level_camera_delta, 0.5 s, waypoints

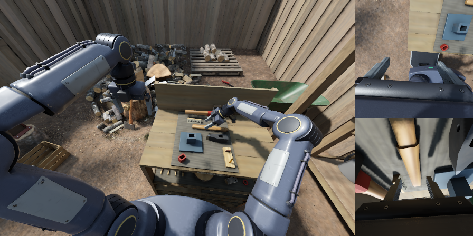R 200 602 537, -56 82 11, -20 -1 -98, 56. L -170 320 357, 0 100 0, 99 0 -11, 110. Base. Camera 664, 0 71 70, 100 0 0

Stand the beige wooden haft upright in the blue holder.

R499534497500491500460 L500500500 B500500500
